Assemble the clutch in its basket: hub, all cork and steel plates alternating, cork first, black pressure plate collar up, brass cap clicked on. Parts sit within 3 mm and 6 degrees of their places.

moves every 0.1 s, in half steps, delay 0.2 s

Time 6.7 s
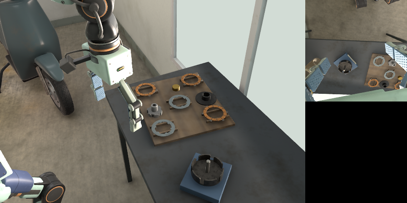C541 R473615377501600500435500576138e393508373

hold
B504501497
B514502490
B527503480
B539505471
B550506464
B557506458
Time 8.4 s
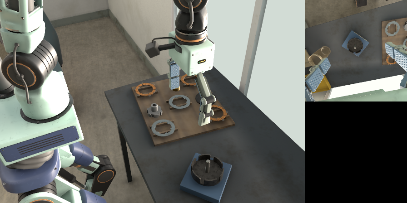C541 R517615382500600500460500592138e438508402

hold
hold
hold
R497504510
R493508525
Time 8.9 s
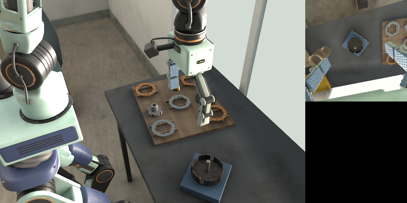C541 R516615382501600500460500592138e438508401

R488516548
R482522565
R476528582
R475530592
R474532598
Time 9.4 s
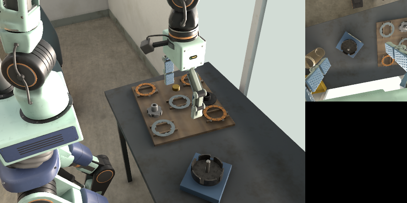C541 R513619394501600500460501592138e436507403

R472534600
R472534598
R473534596502502502500
R474534598
R474534598
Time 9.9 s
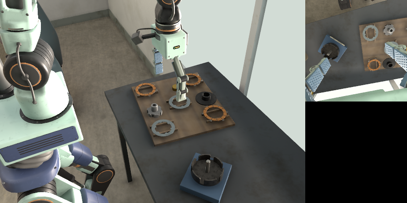C541 R505628420501600499460501592138e434507408

R474532598
R473532596
R474530588
R477526579
R482522565500502500500
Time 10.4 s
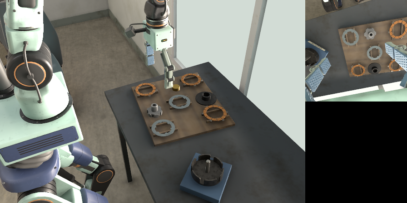C541 R498637447500600500461500592138e440509414

R486518552
R490512537502500500500
R495508523
R497502510
hold
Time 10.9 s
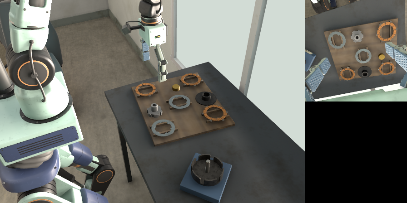C541 R494642462500600499462500592138e445511421

hold
hold
hold
R500510500500500500460
R500522498500500500460
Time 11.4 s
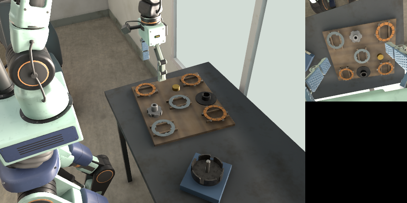C541 R494642463500600500462500592138e445511422

R500540498500498500460
R498554498500496500460
R498570498500492500460
R496580498500488500460
R498576498500488500460
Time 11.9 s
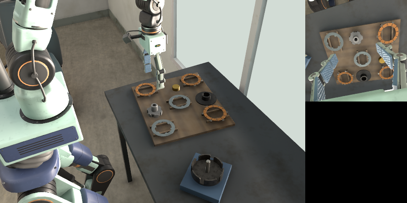C541 R494652462500600500460500592096e450514425

R498568498500492500468
R498556498500494498500
R498544498
R498530498
R500518498
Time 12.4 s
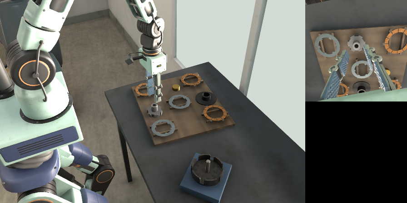C541 R493671462500600499452501588042e463523433

R500508500
hold
hold
hold
R500510500
R498522500
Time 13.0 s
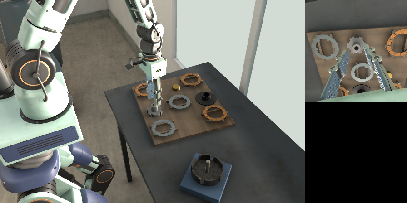C541 R493674462500600499452501588042e465525435

R498534500
R498540500
R500534502502500500500
R500522502
R500510500
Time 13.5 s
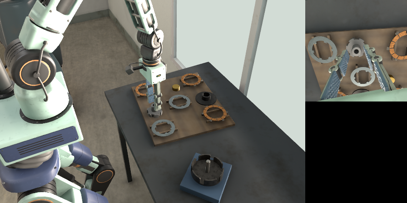C541 R493681462500600499452501588042e469530439

hold
hold
R500500500500500500477
hold
hold
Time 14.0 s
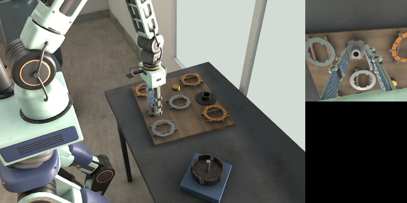C541 R493684462500600500452500588042e470532440

hold
hold
hold
R500500500500500500493
R500500500500500500504
hold
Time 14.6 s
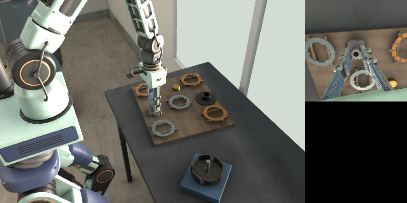C541 R493684462500600500452500588025e470532440

hold
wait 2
R500486500
R502470498
R507450489
R513438476
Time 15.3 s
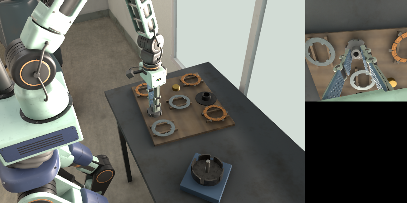C541 R493683462500600500452500588025e470531439

R526440449
R541452423500502502500
R550466411500504502500
R551474407500506500500
R549478407498506498500
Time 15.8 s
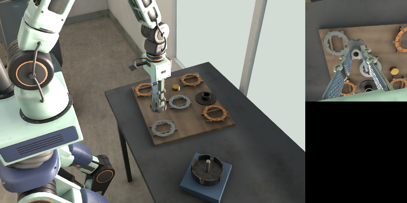C541 R498669451500600500452500588025e465522426

R551478405498506500500
R553478405498508500500
R551480407500508500500
R549480407500506498500
R551480407498506498500
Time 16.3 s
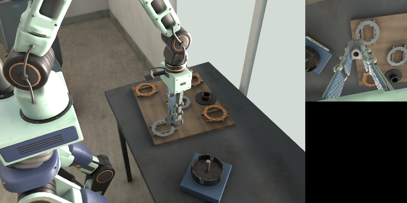C541 R512663425499600500458499591025e466520409

R553480405498506498500
R551482407500506500500e512512450
R546486414e514516452
R543492422
R535500437
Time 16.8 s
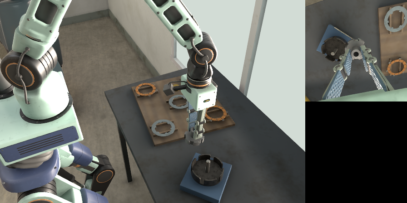C541 R526658400499600500463499593025e468522396

R526508451
R517514470
R508514485
R503508496
R502502498
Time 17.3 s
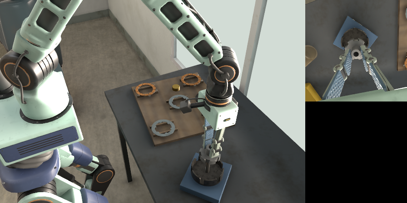C541 R535659384499600501464499593025e473527388

hold
hold
hold
R494500501500504500500
R490502501500508500500
R492504501
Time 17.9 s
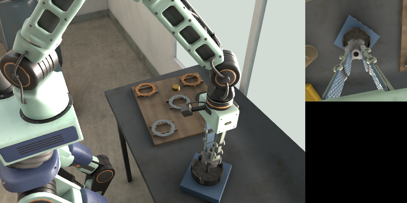C541 R535660383500600500464500593025e474528388

R496508498
R500510498
R500510500
R500510500
R498510500
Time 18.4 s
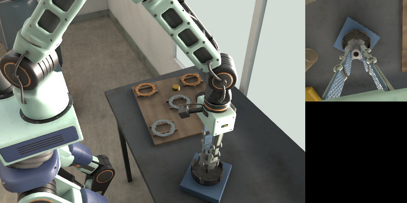C541 R534662383500600500467500594025e474528388

R498510500
R500508500
hold
hold
R500512500
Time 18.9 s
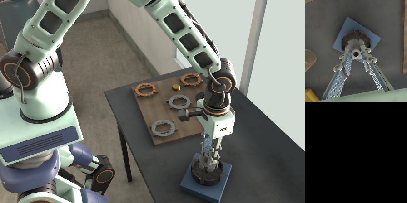C541 R534665383500600500467500594025e476529388

R500526500
R500534500
R500532500
R500528500
R500524500
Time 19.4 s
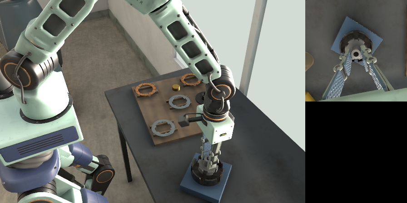C541 R534671383500600500467500594025e478532387

R500518500
R500510500
R500504500
hold
hold
R500500500
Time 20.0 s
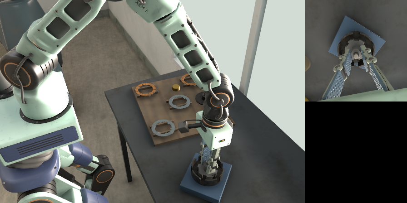C541 R534676383500600500467500594025e482536387

hold
hold
hold
R500500500500500500513
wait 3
R500496500
R500488500
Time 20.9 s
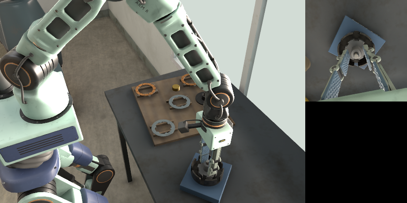C541 R534676383500600500467500594038e482536387

R498474500
R498454500
R504444514
R514454549500498500500
R522476580500496500500
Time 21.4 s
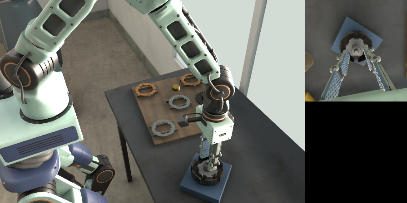C541 R534668383500600500467500594038e478532388

R523500592500492500500
R523514592500490500500
R523522594500488500500
R524524596500488500540
R523524594500488500540
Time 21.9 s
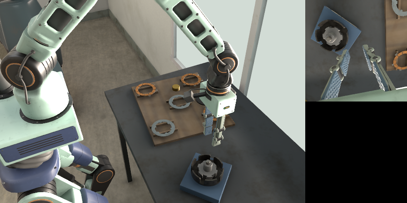C541 R539666405500600500461500592038e479531398

R523524594500488500540
R523524594500488500540
R523524594500488498540
R523526592502490498535
R523528588502492500500
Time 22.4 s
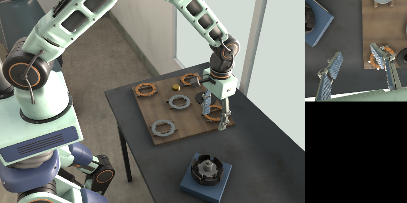C541 R546672431499600499451500587085e487539411

R521528576
R516530565
R512530547
R508528531
R504524516
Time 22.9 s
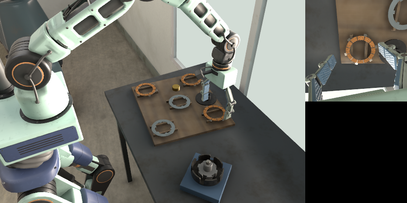C541 R551680452499600500447500585113e492550424

R501516506
R502506502
R502502500
hold
hold
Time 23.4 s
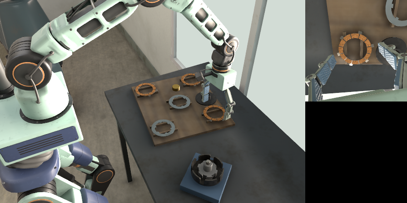C541 R552685455499600500447500585113e494555427

R498508498
R498518496
R497522494
R500516496
R500508500
hold
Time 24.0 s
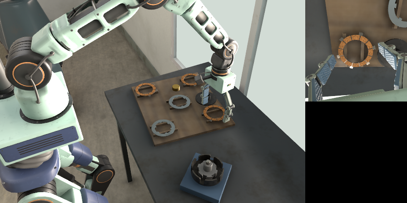C541 R552688455499600500447500585113e495557427

R500502500
R500500500500500498486
hold
R500500500500500500500
hold
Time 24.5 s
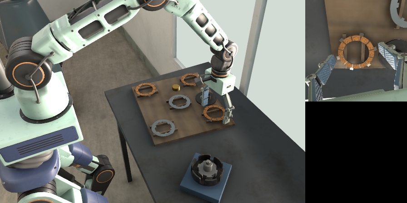C541 R552689454500600500447500585110e495558427

hold
hold
R500488500
R500474496
R496458482
R489450461
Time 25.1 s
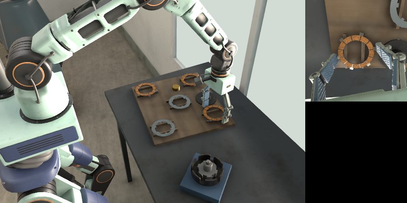C541 R552688454500600500447500585101e495557427

R484450433
R477460410
R476472400500498502500
R476478400
R474480400500498500500
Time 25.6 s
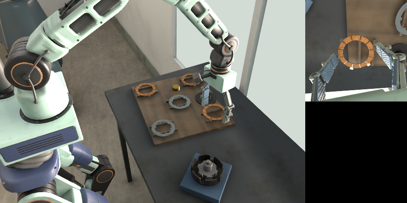C541 R548676441501600500447500585101e490545418

R474480398500498500500
R474482398
R476482398498498502500
R474484398
R474488398
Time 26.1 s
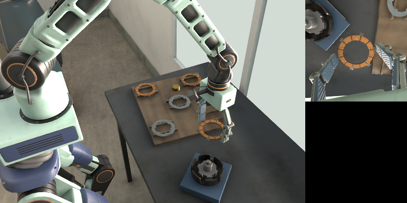C541 R541671413500600501445500584101e484535401

R477496406500500500500
R480508418
R485526443
R492538469
R497534488
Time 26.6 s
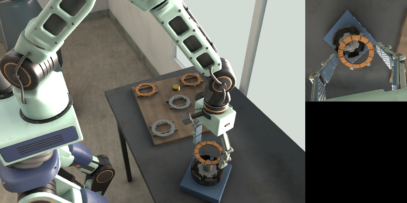C541 R535669387500600501444500583101e478532387

R500522496
R500510502
hold
hold
R500500500
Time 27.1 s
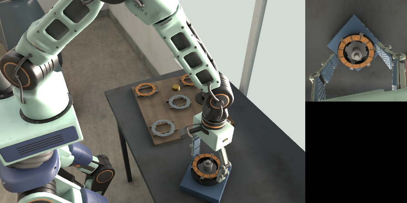C541 R533676383500600500444500583101e481536385

hold
R500504500
R500506502500498500500
R500508502
R500510500
R500512498
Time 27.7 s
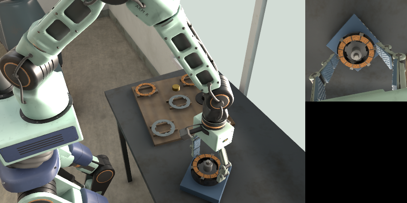C541 R534677383500600500444500583101e482536385

R500512500
R500510500
R500510500
R500510500
R500512500
